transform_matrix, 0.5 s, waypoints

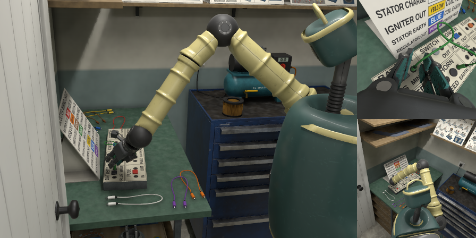R 817 66 81, 67 -20 -71, -29 -96 0, 26. Base. Camera 32 1132 813, 39 -84 -38, -90 -44 4
matrix: 0.682 -0.287 0.673 0.817 -0.206 -0.958 -0.200 0.066 0.702 -0.003 -0.712 0.081; gripper: 0.026
base: 0.000 0.000 0.000

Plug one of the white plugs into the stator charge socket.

matrix: 0.897 -0.080 0.435 0.752 -0.075 -0.997 -0.028 0.092 0.436 -0.008 -0.900 0.154
